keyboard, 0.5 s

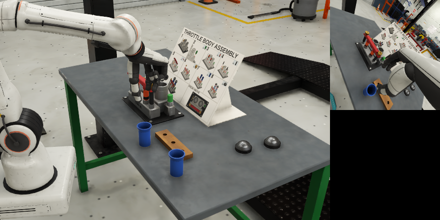R -70 572 1189, 2 100 4, 46 -4 88, 66, tips 21 23 176, 34 110 178, 9 110 178, -14 57 93, -30 56 84. Base. Camera 764, 0 48 88, 100 0 0

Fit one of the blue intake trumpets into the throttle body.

> a2 f51 s30 q16
